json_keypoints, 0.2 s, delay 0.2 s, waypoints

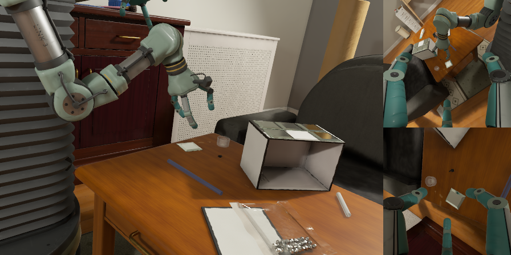R 526 -273 122, 49 -11 -86, -82 27 -51, 85, tips 0 -52 147, 43 25 147, -43 25 147. L 513 19 381, -13 -78 -61, -98 20 -4, 142, tips 0 82 147, 71 -41 147, -71 -41 147. Camera -84 -924 389, 64 69 -33, 76 -64 13
{"right": {"points": [466.9, -259.1, 225.5, 569.2, -286.9, 148.6, 483.3, -258.6, 95.6], "thumb": [0.0, -52.1, 146.7], "index": [42.9, 25.0, 146.8], "middle": [-42.9, 25.0, 146.8]}, "left": {"points": [528.4, 113.2, 454.1, 433.3, 35.2, 377.7, 592.1, 3.6, 384.3], "thumb": [0.0, 82.0, 146.6], "index": [71.1, -41.0, 146.5], "middle": [-71.1, -41.0, 146.5]}}

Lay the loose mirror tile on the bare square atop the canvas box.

{"right": {"points": [484.7, -237.4, 182.9, 585.1, -261.4, 104.2, 502.7, -239.0, 54.3], "thumb": [0.0, -49.0, 146.7], "index": [41.7, 24.4, 146.8], "middle": [-41.7, 24.4, 146.8]}, "left": {"points": [528.5, 113.4, 454.0, 433.3, 35.5, 377.6, 592.2, 3.8, 383.9]}}
